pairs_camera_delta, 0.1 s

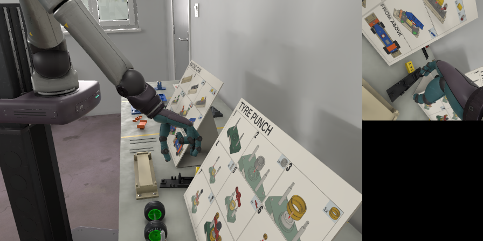R -1 93 851, 14 99 3, 93 -15 34, 61, tips 15 9 125, 24 86 125, 6 85 125, -10 40 66, -21 39 60. Base. Camera 482, -3 -93 -35

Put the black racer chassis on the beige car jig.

position x=+3 y=-1 z=-7 rotation rx=+4.7 ry=-20.4 rz=-4.5 grip=-4 thumb thumb_x=+0 thumb_y=+5 thumb_z=+0 index index_x=+0 index_y=-3 index_z=+0 middle middle_x=+0 middle_y=-1 middle_z=+0 ring ring_x=+0 ring_y=+0 ring_z=-1 little little_x=+0 little_y=+0 little_z=-1 | base forward=+0 left=+0 turn_left=+0.0
